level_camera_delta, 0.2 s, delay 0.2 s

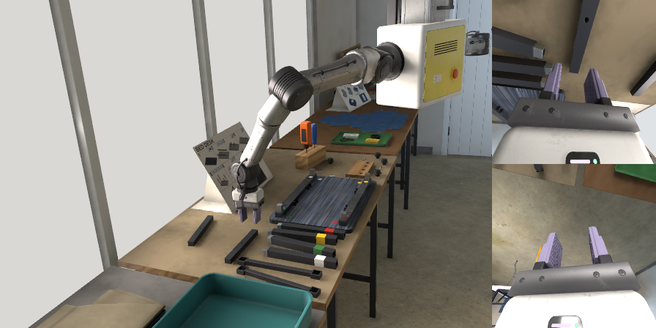R 706 407 2184, 0 100 0, 7 0 100, 46. L -37 671 1417, 1 100 0, -90 1 43, 40. Base. Camera 754, -2 32 95, 100 8 0

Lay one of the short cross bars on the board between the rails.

R500500500 L454517419500500501500 B500500500
